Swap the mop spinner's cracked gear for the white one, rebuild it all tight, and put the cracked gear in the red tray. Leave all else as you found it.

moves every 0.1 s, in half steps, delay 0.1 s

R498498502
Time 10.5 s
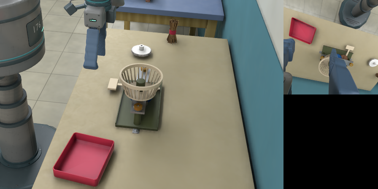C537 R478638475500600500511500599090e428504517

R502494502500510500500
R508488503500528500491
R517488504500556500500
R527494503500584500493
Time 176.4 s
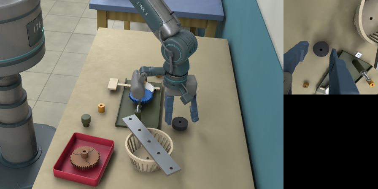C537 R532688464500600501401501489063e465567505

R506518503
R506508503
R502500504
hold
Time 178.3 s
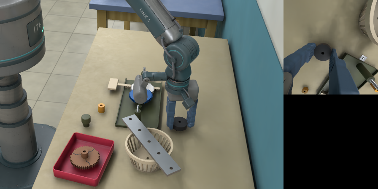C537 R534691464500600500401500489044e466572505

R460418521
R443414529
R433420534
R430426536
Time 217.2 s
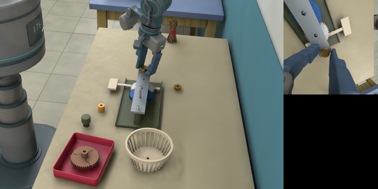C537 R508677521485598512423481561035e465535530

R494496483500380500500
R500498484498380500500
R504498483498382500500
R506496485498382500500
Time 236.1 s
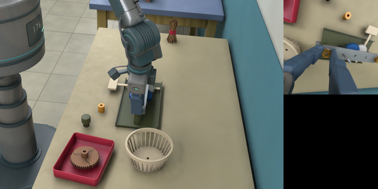C537 R508677469504598518524481595023e453545499

R511500493500622500500
R509500491500622500500
R505500489500614498500
R503500492500582498500
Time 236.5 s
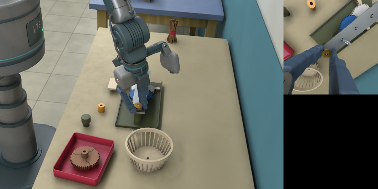C537 R510677467517598508590481540023e451540501

R500500496500548498511
hold
R500498500500506500500
hold
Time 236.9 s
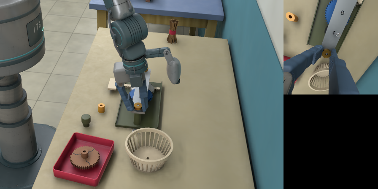C537 R510677466519598500598481501025e452538502

hold
R496496502500500498500
hold
hold
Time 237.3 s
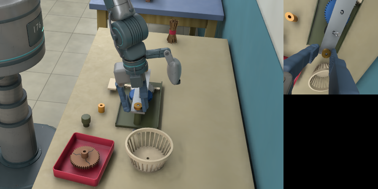C537 R511677466519598500598481500034e452538502

R501494506500470500500
R503492512500436500500
R500492516500408500500
R492496519500390500500
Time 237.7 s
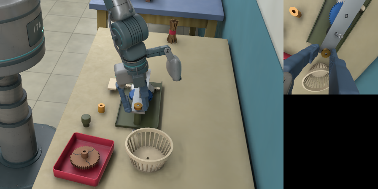C537 R511677467519598504596481522034e451539501

R488498517500382500500
R485498514500380500500
R481496510500380500500
R479496506500380500500
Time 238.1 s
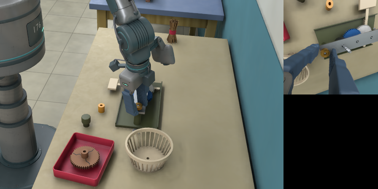C537 R509677470509598516548481586034e452543500

R480496502500380500500
R480498498500380502500
R481498494500380502500
R483498490500380500500
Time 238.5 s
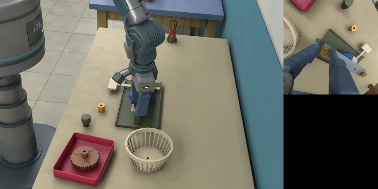C537 R505677470493598518463481591034e455547501

R487498487500380500500
R490496487498380500500
R494496485498380500500
R498496484498380500500
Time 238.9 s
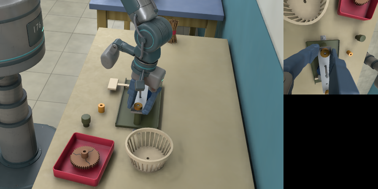C537 R503677467482598506406481528034e457547503

R502498482498382500500
R504496485498388500500
R507498493498418500500
R508500501500454500465
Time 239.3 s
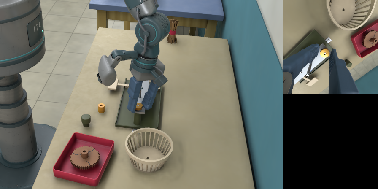C537 R503677463484598490418481446034e458544506

R504502504500482500500
hold
hold
hold
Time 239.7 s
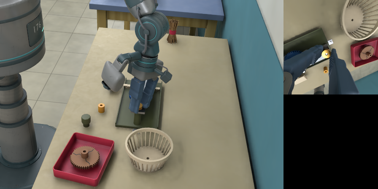C537 R505677463486598487431481430024e458544507

hold
R494498505500528500500
R493498507500560498500
R491498511500590498500
